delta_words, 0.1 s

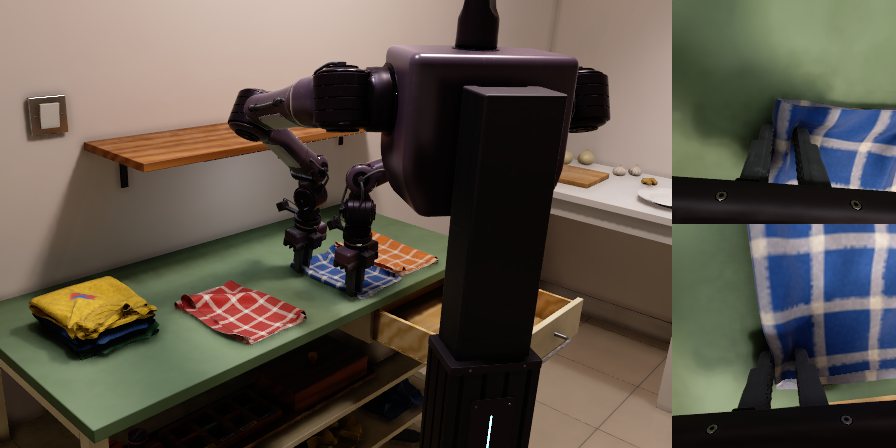R 73 696 1517, 0 100 9, 68 -6 73, 19. L -61 696 1650, -9 98 18, 68 -7 73, 19. Base. Camera 1492, 1 33 94, 100 -4 0

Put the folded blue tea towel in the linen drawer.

R right 3 down 2 away 4 tipaway 0 close 4 L right 2 down 1 away 2 tipaway 0 close 4 B500500500
